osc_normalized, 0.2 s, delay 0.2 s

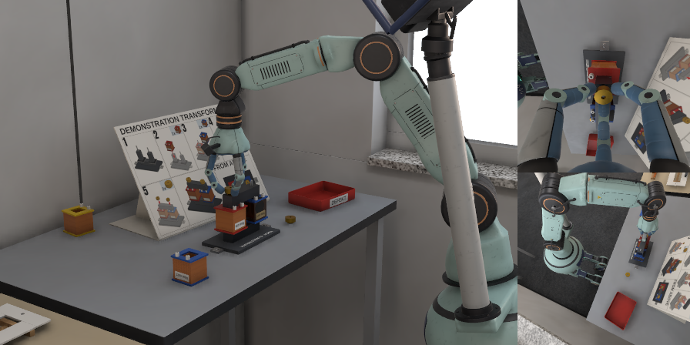R 502 127 143, 0 0 -100, 84 -55 0, 27, tips 0 -22 146, 18 11 146, -18 11 147. Base. Camera -474 1721 717, 47 -84 -28, -87 -49 -1

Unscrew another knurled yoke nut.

[0.000, 0.000, 0.000, 0.012, 0.006, 0.485, 0.89, 0.000, 0.028, -0.016, -0.038, -0.028, -0.029, 0.058, -0.032, -0.029, 0.000, 0.000, 0.000]
